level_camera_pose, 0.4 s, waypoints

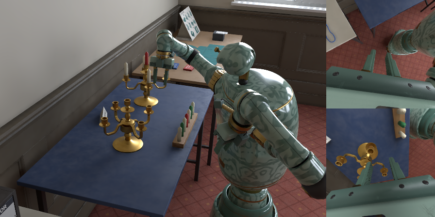R 7 666 1623, -7 98 -19, 94 1 -33, 43. L 206 602 937, -23 90 37, 84 -1 54, 26. Base. Camera 985, 2 45 89, 100 -3 0
R502667656493598481594501467043 L551651484477590537584499554026 B500500500

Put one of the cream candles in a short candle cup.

R530684673500597475600500498043 L551651484477590536584499554026
